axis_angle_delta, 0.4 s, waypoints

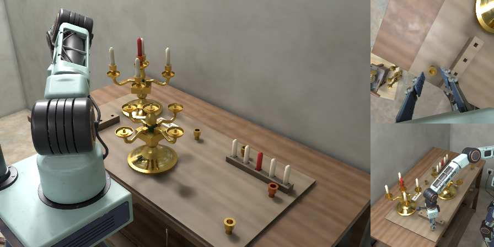R 351 594 885, 0 0 -100, 71 -70 0, 50. Base. Camera -275 -616 1613, 62 60 -51, 70 -71 1

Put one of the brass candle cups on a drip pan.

position: 0.0 -0.1 -3.4; rotation: 0.04 1.00 0.01 0.5
base: 0.0 0.0 0.0
